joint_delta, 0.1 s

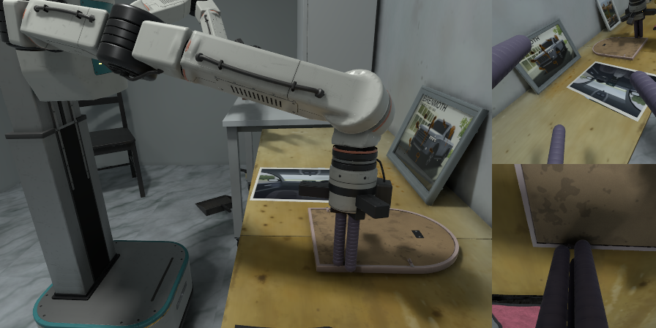R joints 83 33 65 23 81 88 5, 749 -559 28, -3 -13 -99, 66 74 -11, 8. L joints 118 52 34 129 -64 41 132, 597 59 245, 67 -72 -14, -74 -68 -5, 116. Torso joints 713. Camera 651 -1023 376, -11 93 -36, 99 10 -5

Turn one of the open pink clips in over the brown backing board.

R502522502549498467439492 L500498501497502498502500 T499
